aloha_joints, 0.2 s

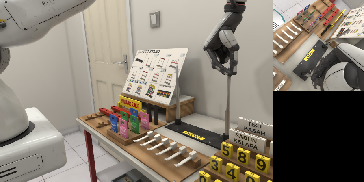R joints 14 56 38 -24 109 -144, 748 -164 270, 4 -42 -91, -8 90 -43, 0, tips 21 61 174, 32 69 175, 8 69 173, -14 58 86, -30 57 77. Torso joints 565. Base. Camera 89 -514 376, 57 79 -22, 80 -60 -7
[0.240, 0.978, 0.659, -0.418, 1.906, -2.517, 0.00, 0.021, 0.061, 0.174, 0.032, 0.069, 0.175, 0.008, 0.069, 0.173, -0.014, 0.058, 0.086, -0.030, 0.057, 0.077, 0.565, 0.000, 0.000, 0.000]

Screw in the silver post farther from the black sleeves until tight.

[0.246, 0.958, 0.695, -0.349, 1.785, -2.099, 0.00, 0.025, 0.085, 0.164, 0.030, 0.063, 0.172, 0.008, 0.063, 0.170, -0.014, 0.058, 0.083, -0.030, 0.058, 0.075, 0.565, 0.000, 0.000, 0.000]
